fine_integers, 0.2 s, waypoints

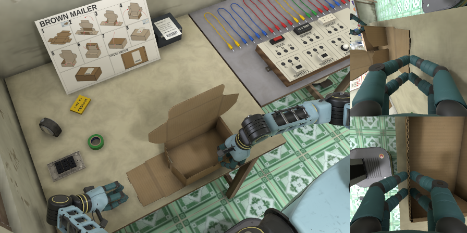R 360 18 66, 11 20 -97, 99 -7 10, 1, tips 18 -9 131, 19 9 132, -19 9 131, -19 -8 131. L 451 374 33, -4 -82 -58, 2 57 -82, 0, tips 19 7 129, 19 -4 128, -19 -6 128, -19 5 128. Base. Camera 94 435 1098, 42 -30 -86, -53 -85 3
36002,1800,6636,-22231,-20916,-3325,90,1837,-854,13059,1857,856,13159,-1857,882,13145,-1857,-831,13054,45066,37401,3337,-594,-27675,14369,0,1856,712,12858,1857,-374,12750,-1857,-554,12779,-1857,532,12773,0,0,0

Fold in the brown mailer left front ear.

36034,1746,6561,-22236,-20906,-3323,1494,1837,-1654,13059,1857,1756,13059,-1857,1682,13045,-1857,-1631,13054,45108,37385,3325,-590,-27672,14368,0,1856,978,12940,1857,-645,12840,-1857,-854,12879,-1857,832,12873,2,-4,-1
